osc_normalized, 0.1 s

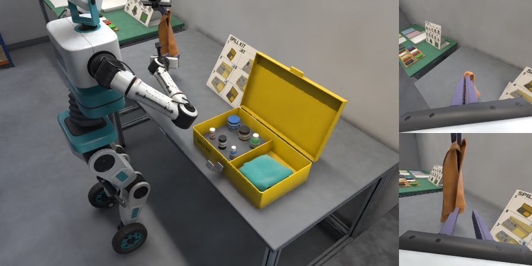R 465 42 214, 69 67 -28, 70 -71 1, 41. L 488 142 402, 51 54 -67, 73 -68 0, 4. Base. Camera -256 -1285 994, 42 63 -65, 83 -56 -1

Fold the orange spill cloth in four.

[0.019, 0.056, -0.013, 0.015, -0.011, -0.044, 0.36, 0.019, 0.003, -0.010, -0.005, -0.004, 0.068, 1.00, 0.000, 0.000, 0.000]
